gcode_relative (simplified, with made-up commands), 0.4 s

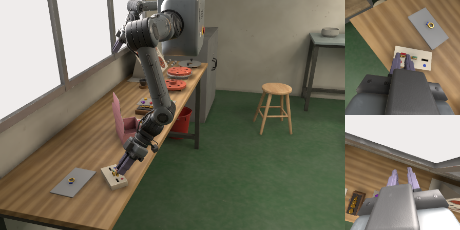R 458 -251 293, 55 10 -83, 38 -91 15, 28. L 138 659 62, 53 42 -74, 62 -78 0, 15. Base. Camera -247 1640 767, 17 -89 -42, -98 -18 -1

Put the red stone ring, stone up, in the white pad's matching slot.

T2 G91 G1 X-0.1 Y1.8 Z-15.4 A0.7 B-0.4 C-0.1 S0.2
